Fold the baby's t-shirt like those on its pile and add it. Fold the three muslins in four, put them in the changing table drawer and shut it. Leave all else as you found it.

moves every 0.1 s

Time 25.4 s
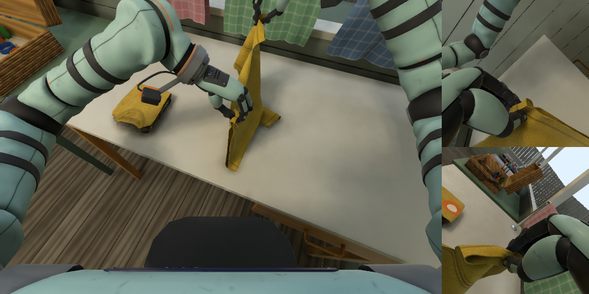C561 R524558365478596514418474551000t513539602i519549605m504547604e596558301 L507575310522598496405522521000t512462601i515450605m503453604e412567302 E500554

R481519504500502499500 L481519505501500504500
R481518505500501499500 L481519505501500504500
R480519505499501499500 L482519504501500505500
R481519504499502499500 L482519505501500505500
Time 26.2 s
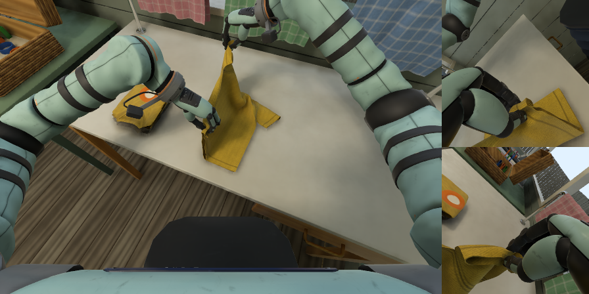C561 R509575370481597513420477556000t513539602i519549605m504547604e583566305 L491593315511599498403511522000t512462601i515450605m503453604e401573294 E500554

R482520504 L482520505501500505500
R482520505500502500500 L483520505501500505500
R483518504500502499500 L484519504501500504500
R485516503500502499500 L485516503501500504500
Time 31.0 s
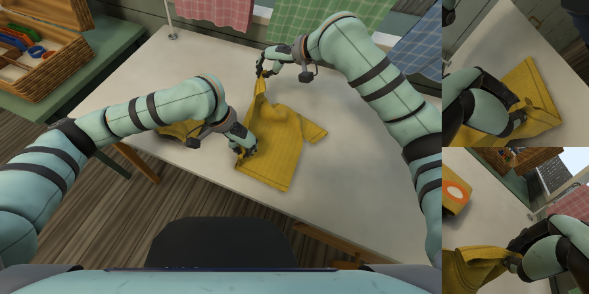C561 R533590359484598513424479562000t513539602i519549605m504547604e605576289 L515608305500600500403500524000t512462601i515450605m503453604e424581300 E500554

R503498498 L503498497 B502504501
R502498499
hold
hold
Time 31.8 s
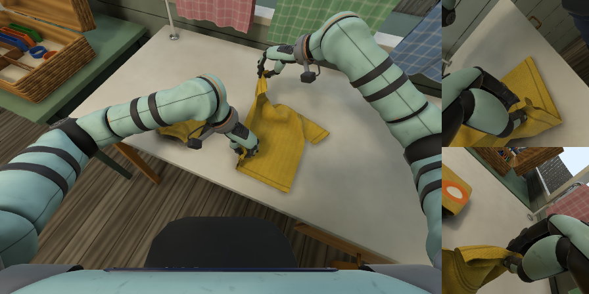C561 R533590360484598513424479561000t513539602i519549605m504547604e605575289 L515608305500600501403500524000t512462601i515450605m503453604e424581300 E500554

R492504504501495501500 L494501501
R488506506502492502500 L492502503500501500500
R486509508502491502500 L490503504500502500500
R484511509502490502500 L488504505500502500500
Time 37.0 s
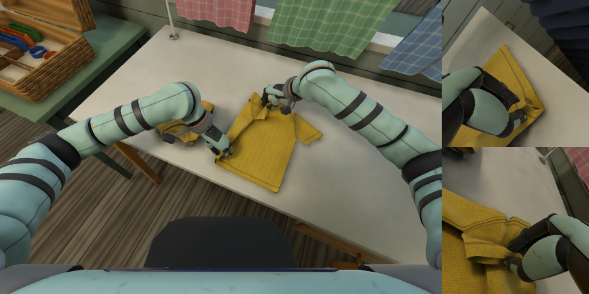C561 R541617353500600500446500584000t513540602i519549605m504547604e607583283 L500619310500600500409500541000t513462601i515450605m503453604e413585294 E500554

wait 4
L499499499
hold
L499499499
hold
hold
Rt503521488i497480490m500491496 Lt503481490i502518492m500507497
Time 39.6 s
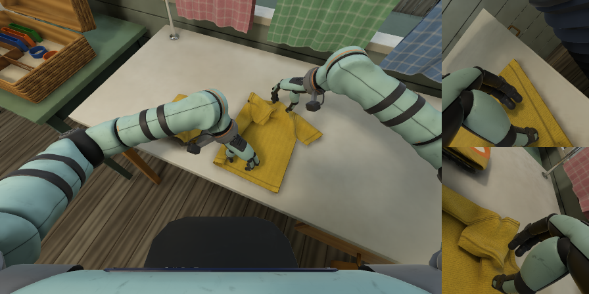C561 R548606347500600500436500577037t512514605i518564606m504564605e615575279 L514618302500600500409500541037t512485605i518436605m504436605e425587297 E500554

R514485491499490500500i500501500m500501500 L517488490
R516486491499489500500t500499500 L517485491m500499500
R518487490500488500500 L516481491
R518489490500487500500 L515479491
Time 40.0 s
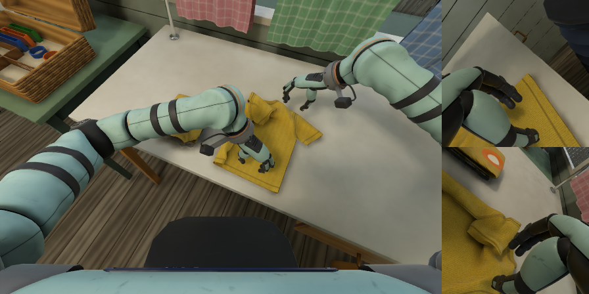C561 R555600343500600500424500565039t512514605i518565606m504565606e621569274 L522612298500600501409499541039t512486605i518435605m504435605e432583301 E500554

R518491490500487500500 L513480492
R516492491500488500500 L510481494
R513494493500491500500 L507484495
R508497495499494500500 L504489497
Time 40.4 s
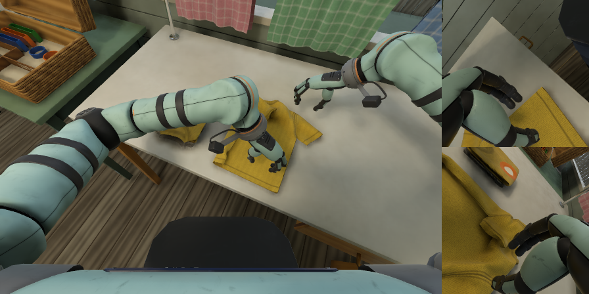C561 R563598339499600500413499550039t512513605i518565606m504565606e624566270 L527604296500600501409500541039t512486605i518435605m504435605e437578304 E500554

R503498497 L501495498
hold
hold
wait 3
R498499499
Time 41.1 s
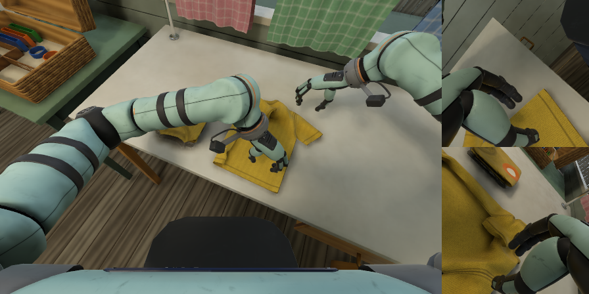C561 R564598339499600499413500549039t512513605i518565606m504565606e624566270 L528603296500600501409500541039t512486605i518435605m504435605e437578305 E500554

hold
hold
hold
R495498505501501499500t500501500i500499500m500499500 L503501497500501500500m500501500
R492499512t500503500i500498500m500498500 L507503495t500498500i500501500m500502500
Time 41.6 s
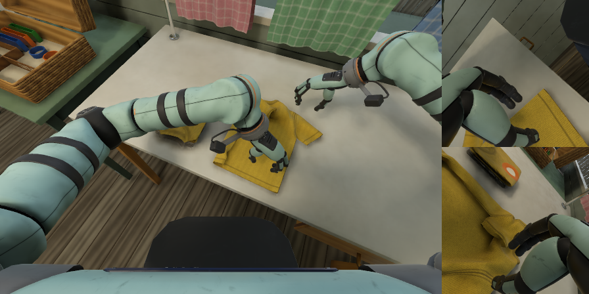C561 R563598340500600500413500549039t512514605i518565606m504565606e624566271 L528604295500600500409500541039t512486605i518435605m504435605e438578305 E500554

R489501518500502500500t501506499i500496499m500498499e486510518 L510506494500501500500t501495500i500502500m500501500e512508496
R486503521500503500500t500502500i500498500m500498500 L512509493500502500500t500498500m500502500
R485506522501503500500t500504500i500497500m500498500 L513510492500502499500t500496500i500502500
R486509522501503500500t501511498i500493499m500496499 L513511492500502499500t501491498i500505499m500504499
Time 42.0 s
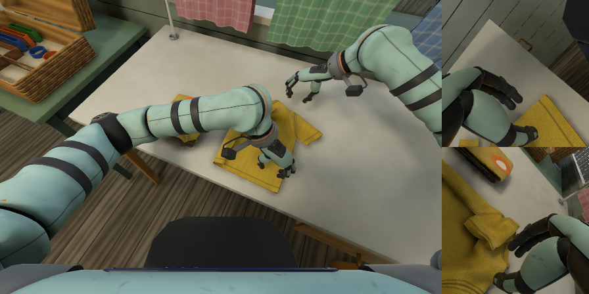C561 R558600349500600500415500552032t513518604i518562605m504562605e617570279 L534608293500600500410500544033t513483605i518437605m504437605e444581303 E500554

R487511520t500499500i500499500m500499500 L512512492t500498500i500501500m500501500
R489512517501502499500t500507498i500495499m500496499 L510513493500501500500t500502500i500499500
R491514514t499498501i500500501m500499501 L507513495i500499501
R492515511501501500500t500501500i500499500m500499500 L506513496
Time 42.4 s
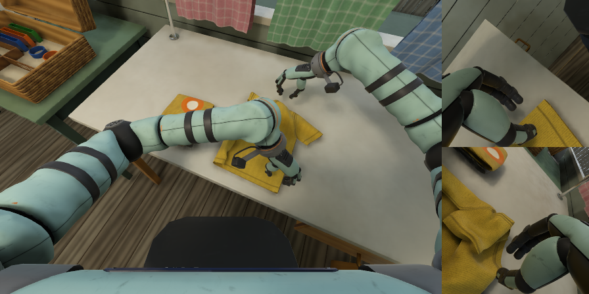C561 R554605357500600500416500554022t513523603i518557605m504559605e610574285 L538613290500600500411500545030t513481604i518438605m504438605e448585300 E500554

R493519508t501510498i500493498m500497499 L504514497
R494522507t500500501i500499500m500499500 L503515497
R496523504t500504500i500497500m500498500 L502514498
R498521501t499495501i500503501m500500501 L500511499
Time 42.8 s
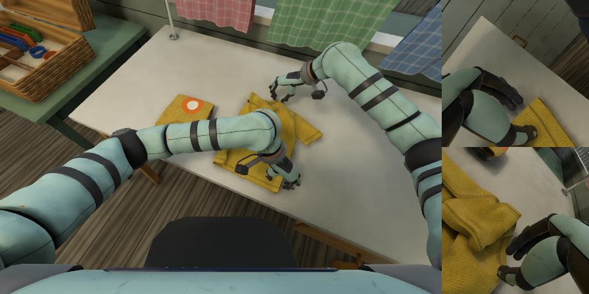C561 R551615361500600500416500555017t513526604i518554604m504558605e606579286 L541620289500600500411500545031t513482604i518439606m504438605e450588298 E500554

R499517500m500499501 L499508499
R499512499 L499505499
R499505499m500499500
hold
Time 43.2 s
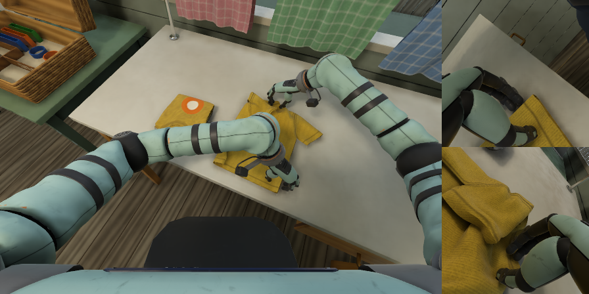C561 R551622361500600500416500555020t512523604i518556605m504557606e604582285 L541623290500600500411500545032t512483604i518439606m504438605e450590297 E500554

hold
hold
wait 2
R499501499 Lt501500501
R500503499
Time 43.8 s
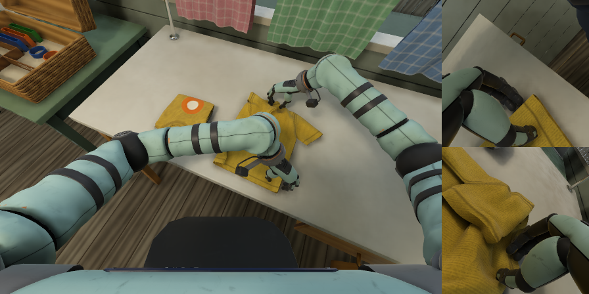C561 R551623362500600500416500555021t512523604i518556605m504556605e604582286 L541623290500600500411500545031t513483604i518439606m504438605e450589297 E500554

R501502501
R502500504 L499502499t501501501
R502500506t500499501
R502500506
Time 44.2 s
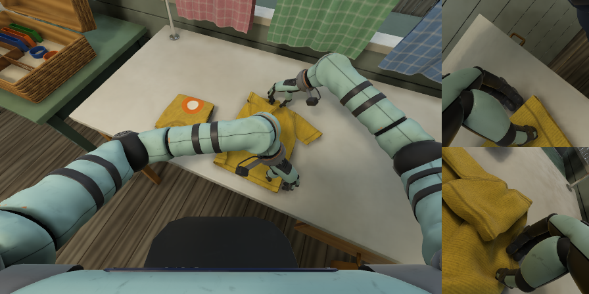C561 R552623364500600501416500555020t513523604i518556605m504556605e603582287 L541623290500600500411500545032t512483605i518439606m504438605e450589297 E500554

R502500505 Lt501500500
R502501505
R502501505
R502501505t498499500
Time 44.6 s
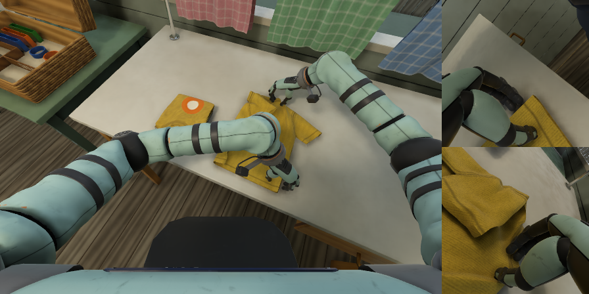C561 R553623366500600500416500555021t514523605i518556605m504556605e602581288 L541623290500600500411500545032t512483605i518439606m504438605e450589298 E500554

R503501506 Lt502501500
R503501505t497499500
R503501505
R502500505
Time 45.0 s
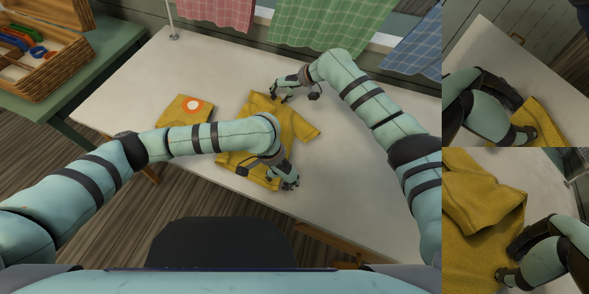C561 R554623369500600500416500555021t514523605i518556605m504556605e601581290 L541623290500600500411500545032t512483604i518439606m504438605e450589297 E500554

R501500503t497499500
Rt496499500
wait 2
Lt502500500
hold
R500497498t497499500i500501500m500501500
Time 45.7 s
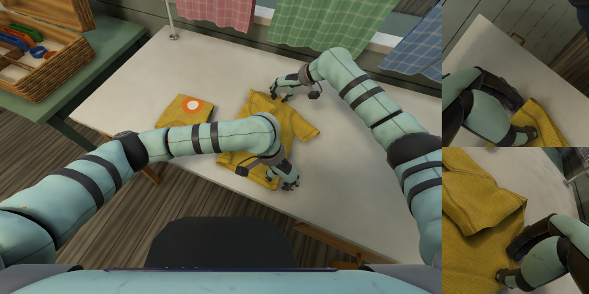C561 R555623369500600500416500555021t512522605i518556605m504556605e600580290 L541623290500600500411500545032t512483604i518439606m504438605e450589297 E500554

R501490497500501500500
R503483494t499497500i500502500m500502500
R505479490500502500500t502498500
R507481485500504500500i500502500m500502500
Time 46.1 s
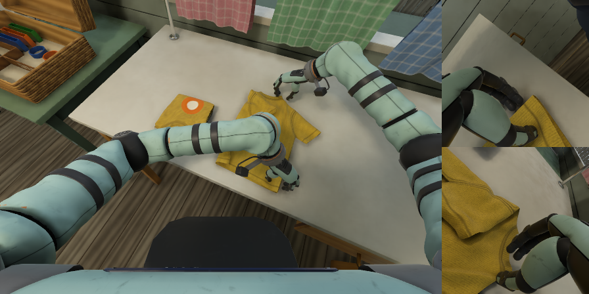C561 R556617366500600500418500557025t511520605i518558605m504558605e604578288 L541623290500600500411500545032t513483604i518439606m504438605e450589297 E500554

R511487481500506500500t502499500
R514491477500507500500t501498500i500502500m500502500
R516493474500508500500
R518494472500509500500i500502500m500502500
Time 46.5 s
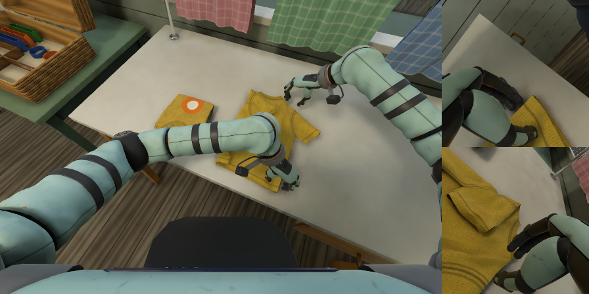C561 R563613356501600501425500566029t512518605i518560605m504560605e614576279 L541623290500600500411500545032t513483604i518439606m504438605e450589297 E500554

R519495470499509501500t500499500
R519496471499508500500t500499500
R518497473499508500500e518495472 Lt502500501
R517502474500507500500
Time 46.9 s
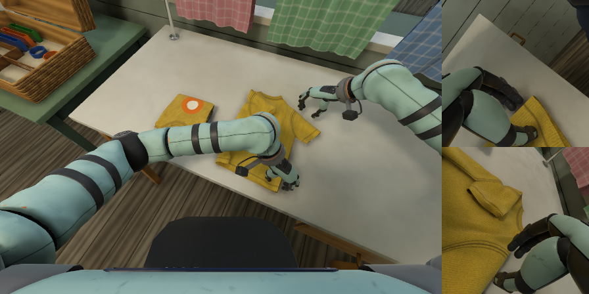C561 R572612343500600501435500576031t512518605i518561605m504561605e624573266 L541623290500600500411500545032t513483604i518439606m504438605e450589297 E500554

R517509474500506500500
R515515477500505500500
R510519483499504500500
R506519490
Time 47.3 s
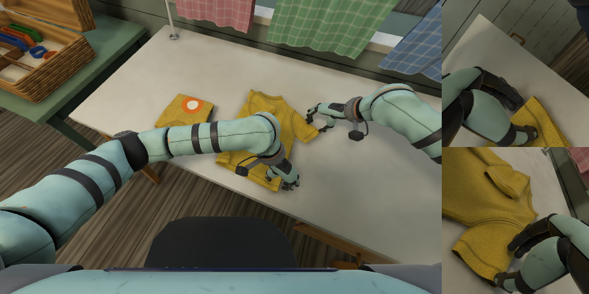C561 R577619335500600500440500580031t512518605i518561605m504561605e629573255 L541623290500600500411500545032t513483605i518439606m504438605e450589298 E500554

R502516496
R500510499
R499504499 Lt502500500
hold
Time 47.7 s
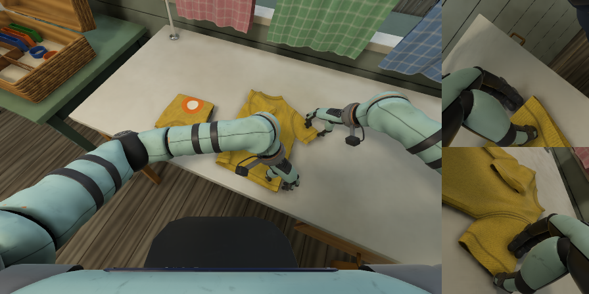C561 R578623335500600501440500580031t512518605i518561605m504561605e628575253 L541623290500600500411500545032t513483605i518439606m504438605e450589298 E500554

Ri500501501m500501500
Rt501499500 Lt502500500
Rt501503500i500500501m500499500 Lt501498500i500502500
Rt501509498i500496499m500497499 L498502500t501492499i500505499m500502500
Rt501518495i500490497m500494498 Lt500496500i500503500m500504500
Rt502526491i500483495m500491497 L498502500t501490498i500506499m500503499
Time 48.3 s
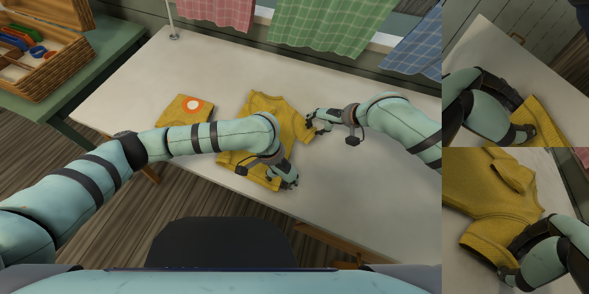C561 R578623335500600501440499580019t513526603i517557604m504558604e628575253 L541623290500600500411500545027t513481604i518442605m504440605e450589298 E500554

Rt503525489i500483494m500490497 L498502500t500501500i500501500m500502500
Rt502517492i499487496m500492498 Lt500496500i500502500m500501500
Rt502515493i499487495m500494499 L498501499t501485496i500509497m500505499
Rt502514494 L497501500t503473490i499517494m500509497
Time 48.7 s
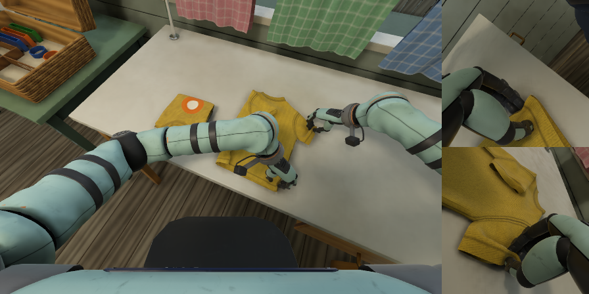C561 R578623335500600500440500580000t513538600i517551603m503550603e628575253 L540623290500600500411500545011t513471602i518450603m504444604e449589298 E500554

R499500500t503516492i500484494m500494499 L497501500t504471487i499518492m500511496
Rt503516493 L498500500t503481491i500513495m500509497
Rt503518491i499483494m501493498 L498499500t503481491i500514495
R499501499500500500500i498483493m501493497 L498499500t503481490i499515494m500505499
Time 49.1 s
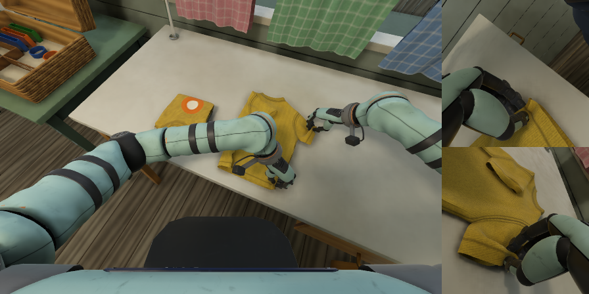C561 R578623335500600500440500580000t514538600i519550604m503549604e628575253 L539624291500600500411500545000t514465601i518452603m503451602e448590297 E500554

Rt503520490i498481493m501492497 L498499500500501500500t502479489i498517492m500507498
R499501499t503520489i498481492m500492497 L498499500i501518492
Rt502521489m500491497 L498499501t504478489m501507498
Rt503522488i495483492m500491496 L497500500i500519492
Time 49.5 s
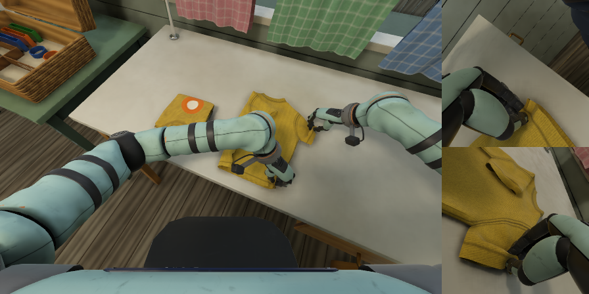C561 R578623335500600501440499580000t510538601i515549604m503549604e628575253 L539623291500600500411500546000t512465602i515452604m504453603e448590297 E500554

Ri501481491 L498500500t504477488m501507497
Rm500489495 Li501520491
Lt504476487m500508497
Ri497481491
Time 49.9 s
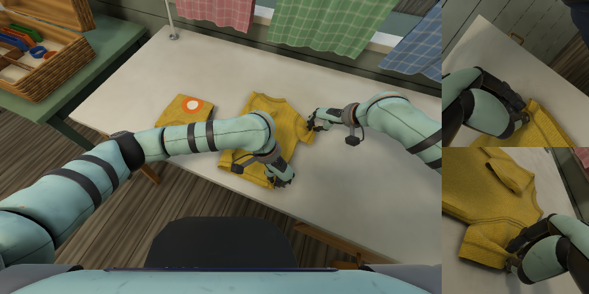C561 R578623335500600501440499580000t511539601i519548604m502547604e628575253 L539623291500600500411500546000t514465602i518453605m504454604e448590298 E500554

Rt505522487 Li498520491
Lt503475486i498521490m500508496
Lt503474486
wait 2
R498496500 L499498500m501508496
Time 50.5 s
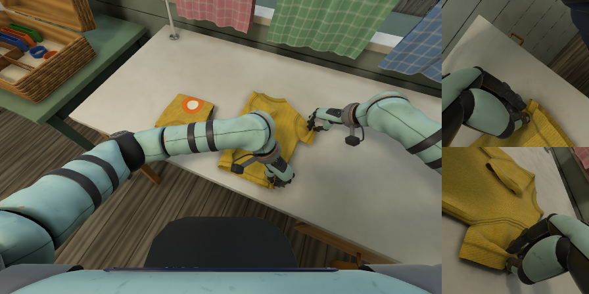C561 R578623335500600501440499580000t511539601i518548605m502547604e628575253 L539623291500600500411500546000t514465602i518453605m503454604e448590298 E500554

R497491501 L498495500
R494484502500498500500t506523487 L497492500t503473485i499522489
R491478502500496500500 L497490500
R489477503500495499500 L496489500i499522489e499498501
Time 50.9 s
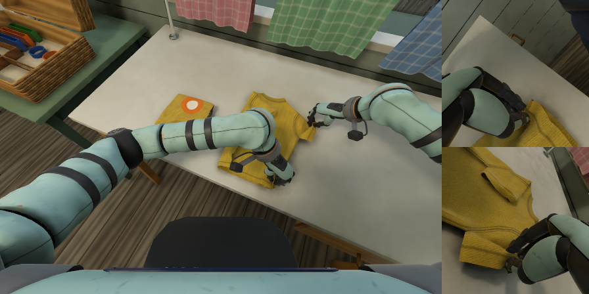C561 R575617335500600500438500578000t511539601i518548605m502547604e628572255 L538621291500600500411500546000t513465603i517453605m504455604e447588298 E500554

R487478505500495500500i498480490 L495490500m500508496
R485478507500493500500m502490495 L495491501
R483479508500491500500i498480490 L494491502
R481482508500489500500 L493492502
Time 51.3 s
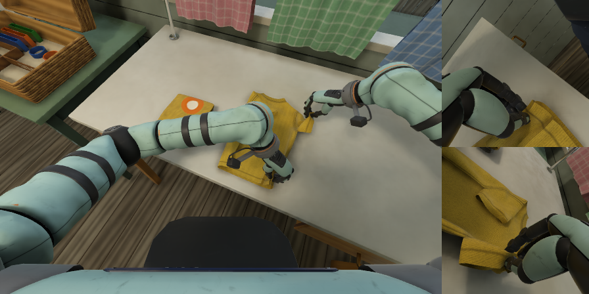C561 R571609338501600500431500572000t512539601i520547605m502547604e627569263 L536618292500600500411500546000t514466603i517453605m504455604e445587299 E500554

R480484509500488500500 L493494502
R479488509500487500500 L493495502
R478492509501486500500 L492496502500499500500
R476495510501485500500 L492498502
